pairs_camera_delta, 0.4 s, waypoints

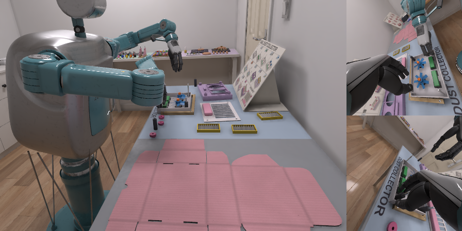R -60 -56 1095, 11 91 39, 35 -40 85, 26, tips 15 26 124, 24 67 126, 6 67 125. L 12 -238 1210, 6 92 38, -41 -33 85, 26, tips 15 -26 125, 23 -67 126, 6 -68 126. Base. Camera 418, -6 -92 -39

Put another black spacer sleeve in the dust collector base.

R: position x=-3 y=-56 z=-30 rotation rx=+0.4 ry=-0.1 rz=+0.2 grip=+1 thumb thumb_x=+0 thumb_y=+0 thumb_z=+0 index index_x=+0 index_y=+0 index_z=+0 middle middle_x=+0 middle_y=+0 middle_z=+0 | L: position x=-5 y=+13 z=-18 rotation rx=-0.2 ry=+0.1 rz=-0.2 grip=+3 thumb thumb_x=+0 thumb_y=+2 thumb_z=+0 index index_x=+0 index_y=-2 index_z=+0 middle middle_x=+0 middle_y=+0 middle_z=+0 | base forward=+0 left=+0 turn_left=+0.0
